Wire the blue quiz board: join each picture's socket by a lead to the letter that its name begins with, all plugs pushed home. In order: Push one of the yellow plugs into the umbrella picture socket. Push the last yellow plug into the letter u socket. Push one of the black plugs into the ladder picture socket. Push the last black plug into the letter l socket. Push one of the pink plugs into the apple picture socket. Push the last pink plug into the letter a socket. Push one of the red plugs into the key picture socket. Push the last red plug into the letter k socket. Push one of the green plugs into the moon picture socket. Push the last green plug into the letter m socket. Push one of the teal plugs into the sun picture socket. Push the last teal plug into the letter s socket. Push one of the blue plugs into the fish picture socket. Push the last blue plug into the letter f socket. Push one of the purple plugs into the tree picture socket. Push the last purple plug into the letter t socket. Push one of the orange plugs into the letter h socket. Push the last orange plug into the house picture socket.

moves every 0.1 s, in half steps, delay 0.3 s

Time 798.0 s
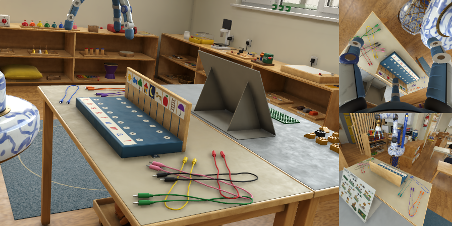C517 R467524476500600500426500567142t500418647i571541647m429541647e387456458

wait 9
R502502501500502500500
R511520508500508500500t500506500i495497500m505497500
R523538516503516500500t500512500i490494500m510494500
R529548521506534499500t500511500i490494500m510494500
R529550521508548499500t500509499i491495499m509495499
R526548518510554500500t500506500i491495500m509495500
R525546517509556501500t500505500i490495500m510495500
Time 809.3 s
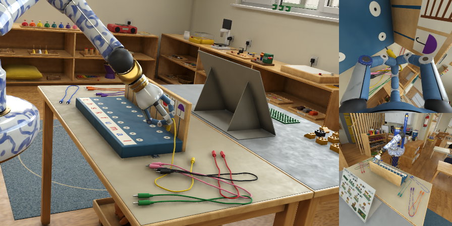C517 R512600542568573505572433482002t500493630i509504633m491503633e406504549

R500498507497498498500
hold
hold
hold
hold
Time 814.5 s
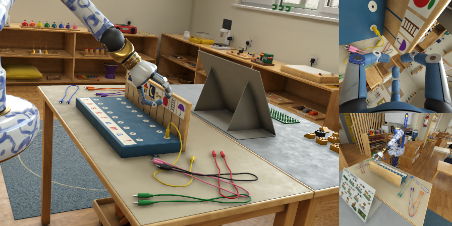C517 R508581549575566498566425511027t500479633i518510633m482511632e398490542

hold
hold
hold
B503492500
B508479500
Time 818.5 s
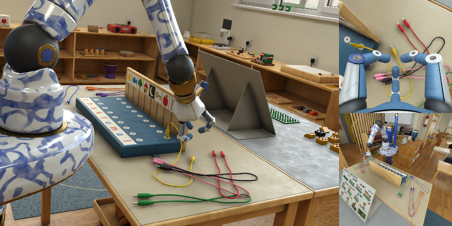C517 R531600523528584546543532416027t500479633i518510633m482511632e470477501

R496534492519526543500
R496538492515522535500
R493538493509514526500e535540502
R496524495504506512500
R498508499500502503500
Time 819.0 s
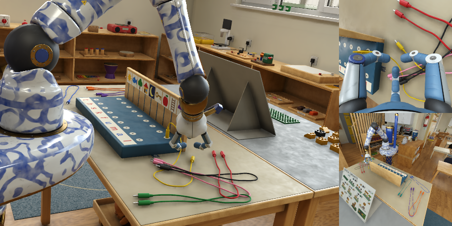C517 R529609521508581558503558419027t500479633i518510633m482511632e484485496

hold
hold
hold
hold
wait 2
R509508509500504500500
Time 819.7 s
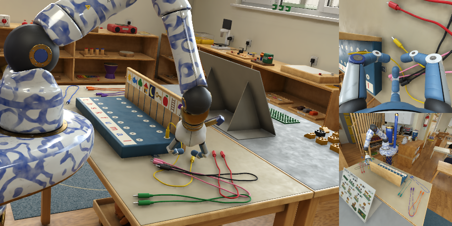C517 R528613521504580560494560420027t500479633i518510633m482511632e489491496

R518518520500508500500
R522524525502508501500
R520528524502508501500
R515528518500508500500
R506528512
R501524508
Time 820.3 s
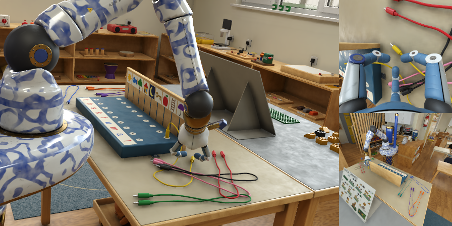C517 R531616524506580560491560421027t500479633i518510633m482511632e490494498

R501518506t500504500i497499500m502499500
R499510502t500506500i495498500m504498500
R500504500
R500504500t500504500i495498500m504498500
R500504500t500504500i495498500m504498500
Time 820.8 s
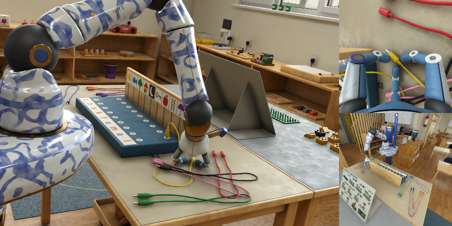C517 R533624528508580560488560421024t500481633i517509633m482510632e493500500

R500504500i495498500m504498500
Rt500504500i495498500m504498500
Rt500504500i495498500m504499501
R500500503t500499500i499501500m504499501
R499496502t500499500m504498500
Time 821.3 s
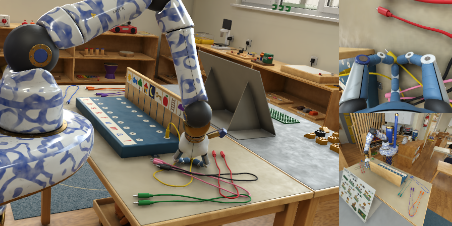C517 R533624527508580559488560421010t500487633i511505633m487506632e493501500

R499490502t500502499i496498498m502499498
R500478500t500505497i493496495m505497495
R501472498t500506497i492496495m505497495
R500470500i492496494m507497495
R500472500t500504498
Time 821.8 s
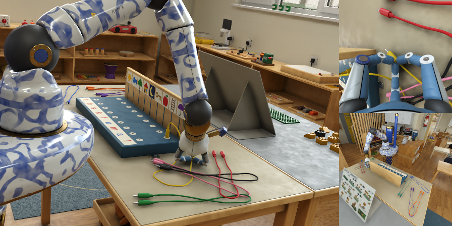C517 R533622528508580560488560421006t500489633i509505633m490505633e493500500

R500482500t500504498i491495494m508496494
hold
hold
Ri491496494m509497495
Ri492497495m507498496
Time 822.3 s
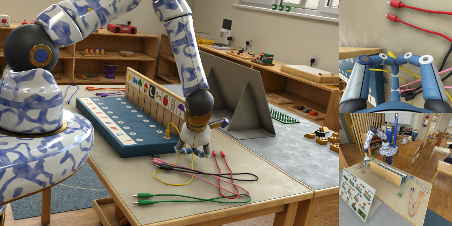C517 R533616528509580560488560421003t500492631i508504633m490504633e490494499

hold
R498498499t500502499
R491478496499498494500
R480454491498494489500
R467436484492482477500e445436495
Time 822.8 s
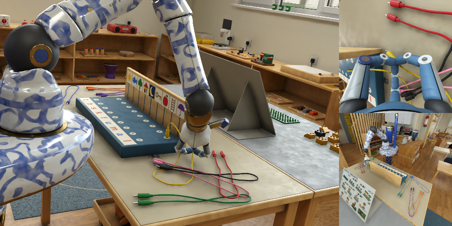C517 R533616528508580560488560421002t500493630i508503633m490504633e490494499

R457430477485472465500t500503499m508497495
R444444475484468460500i491496493m509497494
R435468474481466460500t500504498i490495493m510496493
R434486493477466460500i489495492
R436494519477466460500
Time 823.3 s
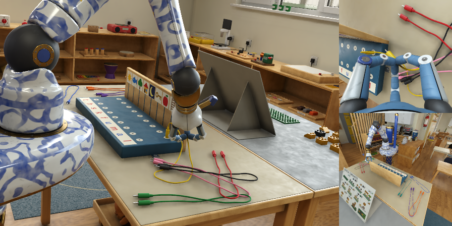C517 R525602523517581556513554417002t500493631i508503633m490504633e479481497

R442496538476466461500t500504498
R450498550473466462500i490495493e409498553
R454498556472466463500t500503498i491496493m509496494e398506555
R453496557471466465500t500504498i490495493m510496493e390512552
R453496557471466465500i489495492e370524553
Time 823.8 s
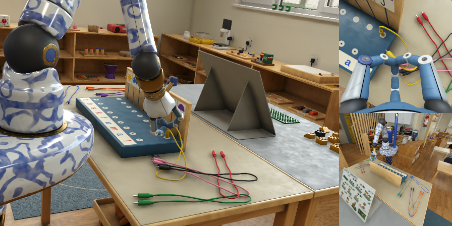C517 R508599526531583547555524420002t500493631i508504633m490504633e459472501

R451496556468466465500e348542553
R452496559467466467500m511495492e342554541
R452496562467466467500e352558526
R452498564466466469500e377554509
R452498564463468469500e410538496
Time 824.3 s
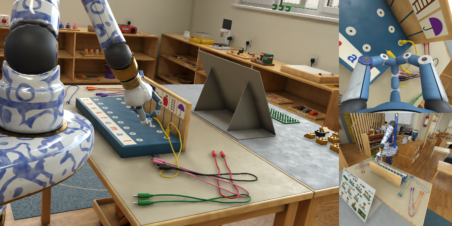C517 R496598541544582535580482443002t500493631i508504633m490504633e427477515

R451500566462468471500
R449502569460468474500
R447506573460470477500
R446510574462472478500
R453518560473478483500
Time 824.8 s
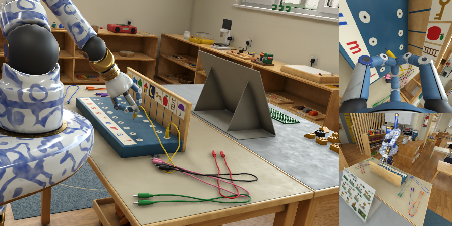C517 R483598558558578523582445483001t500493631i508504634m490504633e400487517

R466526542484488491500e497532525
R482522522492494497500i490495493m510496493
Rt500503499i492496494m508497494
hold
hold
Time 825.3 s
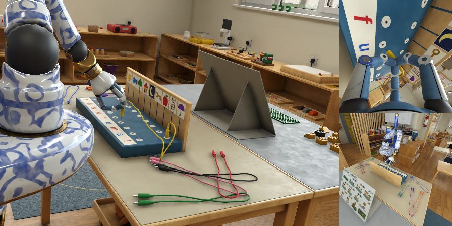C517 R471602573565574515573433514001t500493631i508504634m491504633e404490521

hold
hold
hold
hold
hold
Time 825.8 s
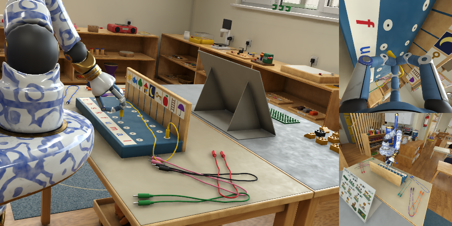C517 R471603573565574515573433515002t500493631i508504634m490504633e404491522

hold
R502498501498500499500
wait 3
R497506498498498496500
R494510498497494490500
R498510499
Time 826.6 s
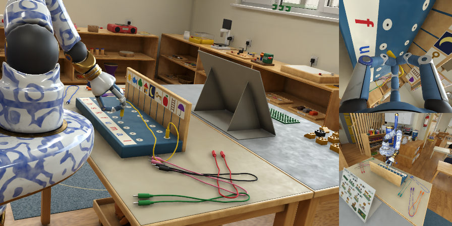C517 R471603574565574515573433515002t500493631i508504634m490504633e404491522

R501508498
R504506498
R503506500
R500506500
R500508500
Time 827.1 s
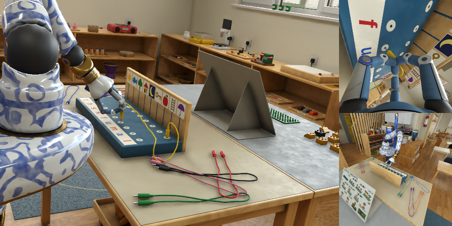C517 R471605573568572516569430518002t500493631i508504634m490504633e401494523

R500504500
hold
Rt500503498i490495493m510496493
Rt500504498i489494492m511495492
R500502500
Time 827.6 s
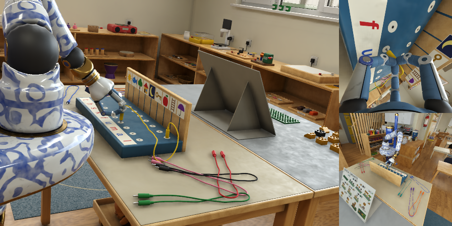C517 R471606573568572516569430518001t500494631i508504634m490504633e400496524

R500506500
R500510500
R500512500
R500514500
R500516500
R502518501
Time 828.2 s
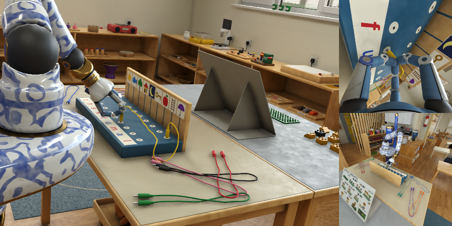C517 R471607573568572516569430518001t500494631i508505634m490504634e400496524

R503518500
R501518498
R503514500
hold
hold
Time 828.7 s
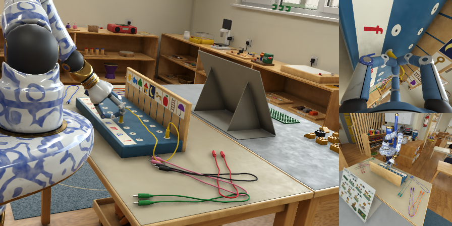C517 R471609573568571516569430517001t500495630i508506633m490505633e399498525

R501504498t500501499i490493493m510495493
R500496500500500500500t500494501i498498496m502499496
R500494500t500487502i507503499m494504499
R498492499t500485502i510506499m491506499
R494488498i511507501m490507501
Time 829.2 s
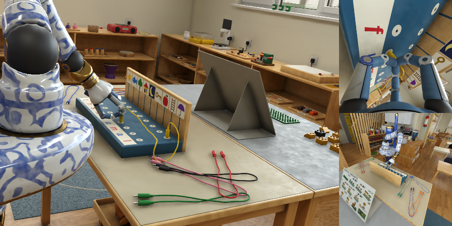C517 R471609573568571516569430517001t500494630i508505633m490505633e399498525

R491482499i506504501m495504501
R486474495m498501500
R486466492502500501500e498472479
R499454484504502505500e509456470
R518446471506502512500e526440462
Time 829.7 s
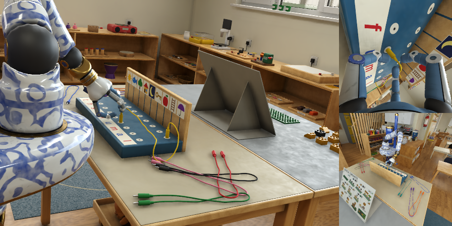C517 R470606573568571516569430517026t500479632i518510632m482511632e400496523

R542458447514502522500e533436457
R559476422521504532500e525448461
R563490410527504541500e513472478
R562494412531504543500e526486498
R562496414529502545500e580478507
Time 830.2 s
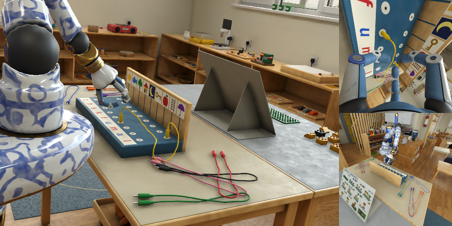C517 R474594564559578522578438511027t500478632i518511633m482510632e403482514

R564496415526500547500e634468504
R564498415518498551500e661472493
R562500419508498555500e658492491
R561502420495498555500e638516501
R561504420487498554500e622540517
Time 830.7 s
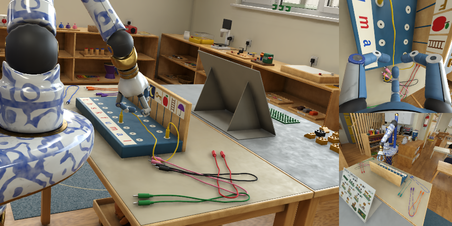C517 R490593541524587542597475497027t500479632i518511633m481510632e420475512

R558512424479500551500e614562526
R558520428474500550500e611578526
R554534433470502550500e612594522
R549548437470504547500e611606512
R546560442475504543500e606612499
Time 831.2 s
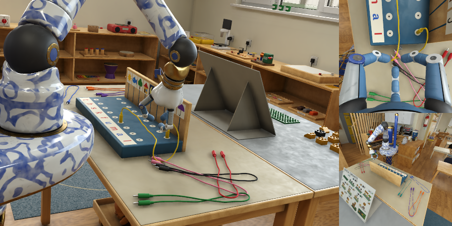C517 R504595520479591535597523496027t500479632i518511633m481510632e456481514

R542566447479504537500e598614486
R534558455487504525500
R525544468494502513500
R511524484
R503508495500500500500
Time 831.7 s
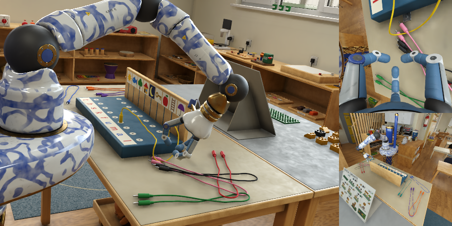C517 R516609503444582515580558483027t500479632i518511633m481510632e485510515

hold
hold
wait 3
R494508513500504500500
R488518524500508500500
R484524526498510499500
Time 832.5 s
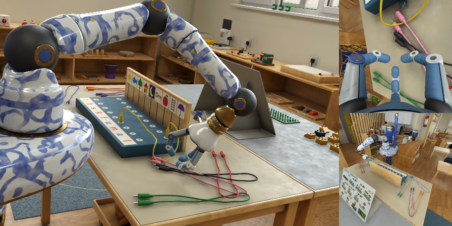C517 R518613500441580514578560482027t500479632i518511633m481510632e491517512

R484528523498512499500
R487528515500508500500
R491526506
R494522501500502500500
R494518501t500503500i498498500m502499500
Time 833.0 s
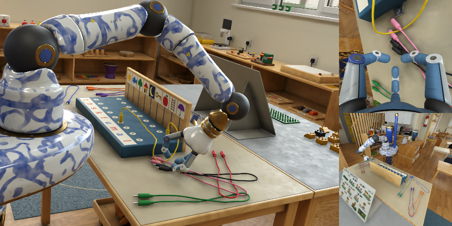C517 R515618505443580518576560476027t500479632i518511633m481510632e490519515

R497512500t500506500i496497500m504498500
R497508500
R499506502t500504500i497500501m504498500
Rt500503500i497500501m504498500
R498504499t500503500i497500501m504498500
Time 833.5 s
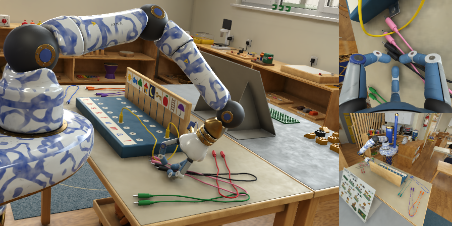C517 R514624506443580519576560474022t500481632i516508631m483510632e491521515

Rt500504500i497500501m504498500
Rt500504500i496500501m504498500
R497500500t500504500i496500501m504498500
R497494500t500499500i500502501m504498500
R497490500m504498500e494498505
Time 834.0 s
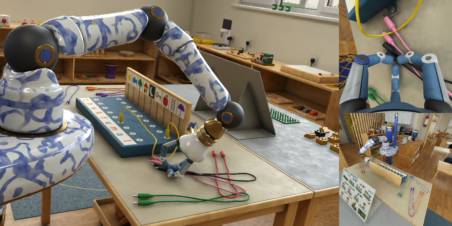C517 R514624506443580519576560475011t500487632i513505632m488506632e491522515

R498480499t500501500i497500499m502499499e492490504
R500472500t500505498i493497496m504498496e493484503
R500470500t500508496i489495493m507496494
R500472500t500507496i489495493m508496493
R500482500m509497494
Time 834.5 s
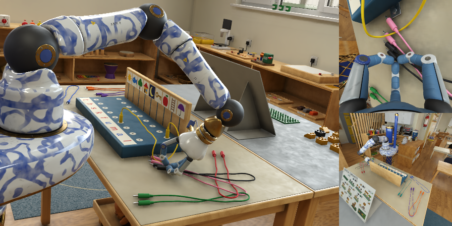C517 R513622506443580519576560474007t500488632i512506633m493504633e490520515

hold
Ri490496493m510497494
hold
hold
R500510500
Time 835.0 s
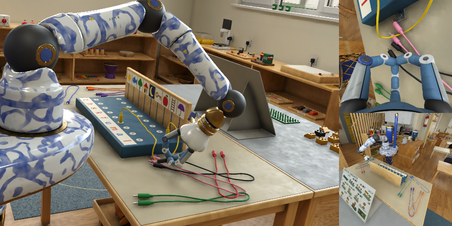C517 R513616506443580519576560474001t500493631i509504632m492504632e488516515

R500518500
R501522498t500501499i493498496m506498496
R500520500t500498501i497500499m501500499
R500512500t500490502i505505500m493505500
Rt500486503i510508500m489507501
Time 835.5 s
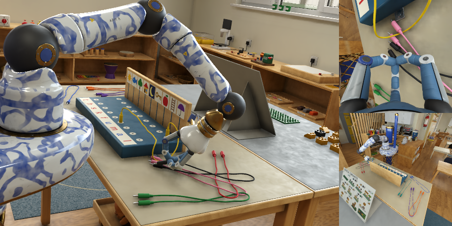C517 R514618506443580519576560474001t500493631i509504632m492503632e489518515

Rt500489501i511508500m488508501
R500500500t500494500i506504501m493504501
Rm498501500
hold
R500496500
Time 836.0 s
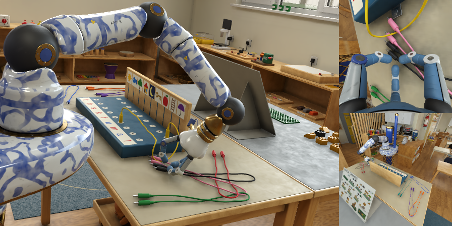C517 R514621506443580519576560474022t500481633i516510632m484509633e490520515

R501492498
R511480488
R522470476
R525468471
R522472476e509494487
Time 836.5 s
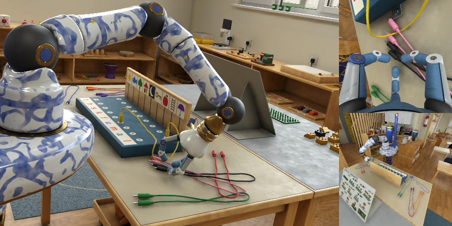C517 R514620506443580519576560474027t500479633i519511633m481510633e490519515

R510482485e503498495
R503494495
hold
R500500500
hold
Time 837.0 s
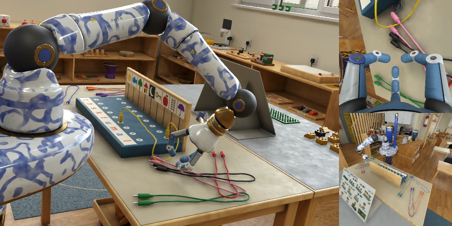C517 R519613500443580519576560474027t500479633i519511633m481510633e492517512

hold
R493506510494498474500
R488514521488496450500
R483510525484496440500e390446567
R486510520484496440500e380456563
R485510519482496439500
R485512519481496440500
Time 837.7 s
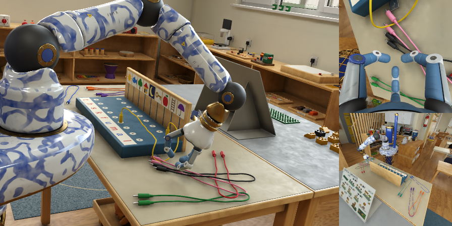C517 R518615502458589515586545474027t500479633i518511633m481510633e484511517

R487516515481496440500e381494541
R489524512481498443500e389516540
R491526506486498464500
R496526502
R505516511
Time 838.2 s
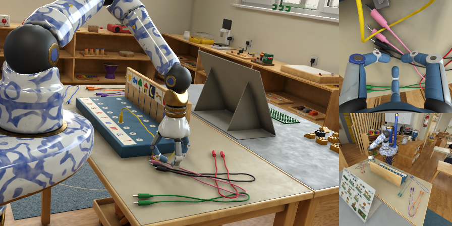C517 R516619507511599499596489474027t500479633i518511633m481510633e453503531

R507506522
R506500526
R506500526
R506500526
R507496525502500501500
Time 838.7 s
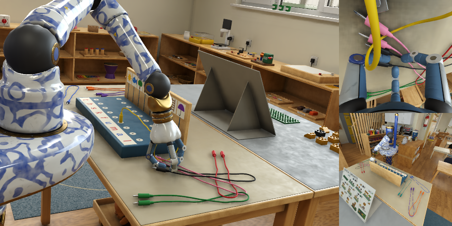C517 R516624509527596493593472476027t500479633i518511633m481510633e444508535

R506480512503500510500
R505464496505500521500
R504468481509500536500
R505476469513500551500
R506484463513500558500e612508461
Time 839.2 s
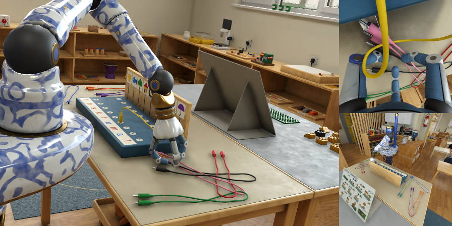C517 R518622516524597494594475476027t500479633i518511633m481510633e445507534

R505488462515500559500e615524458
R502490462515500559500e616534449
R503490461516500558500e611540443
R503490461514500554500e599546442
R501490464512500545500e581546447
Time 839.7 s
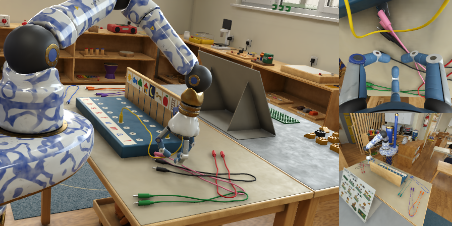C517 R518616509481598505595520476027t500479633i518511633m481510633e468505525

R499494477508502527500
hold
hold
R500500500502500501500
hold
